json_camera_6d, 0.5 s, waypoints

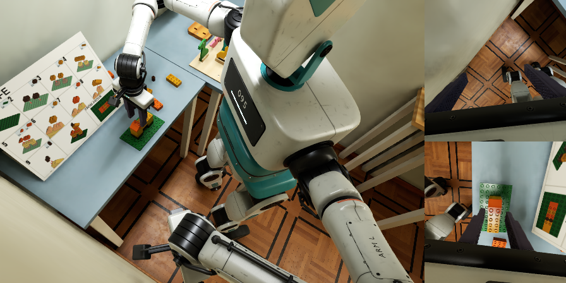R -267 -82 940, -16 47 87, -81 -57 15, 45. L -70 271 637, -16 47 87, -33 -86 40, 128. Base. Camera 927, 16 -47 -87
{"right": {"position": [-0.267, -0.082, 0.940], "rotation": [-0.563, 0.680, -0.470, -0.811, -0.565, 0.153], "gripper": 0.045}, "left": {"position": [-0.070, 0.271, 0.637], "rotation": [-0.931, 0.224, -0.288, -0.329, -0.856, 0.398], "gripper": 0.128}, "base": [0.000, 0.000, 0.000]}

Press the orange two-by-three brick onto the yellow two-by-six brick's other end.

{"right": {"position": [-0.243, -0.142, 0.957], "rotation": [-0.942, 0.195, -0.275, -0.297, -0.865, 0.405], "gripper": 0.053}, "left": {"position": [-0.070, 0.270, 0.637], "rotation": [-0.931, 0.224, -0.288, -0.329, -0.856, 0.399], "gripper": 0.128}, "base": [0.000, 0.000, 0.000]}
